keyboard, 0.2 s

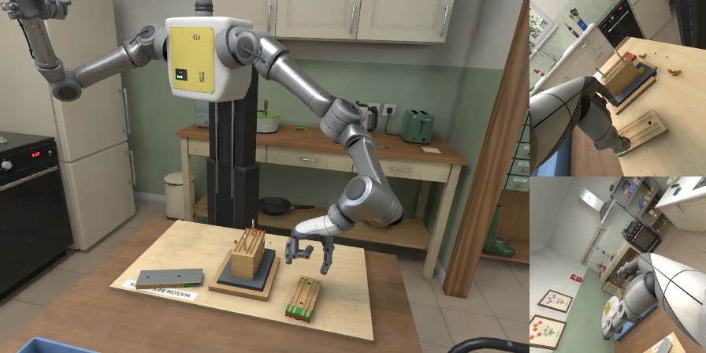R -571 -104 927, 80 3 -60, -60 18 -78, 104, tips 9 -10 133, 25 112 135, 7 113 135, -11 113 131. L 123 475 676, -4 100 -5, 94 2 -34, 47, tips 11 -7 134, 17 -94 135, 7 -47 80, -11 -44 71. Camera 1370, 1 35 94, 100 -4 0

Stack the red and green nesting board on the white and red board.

L> d2 f26 s2 i2 l1
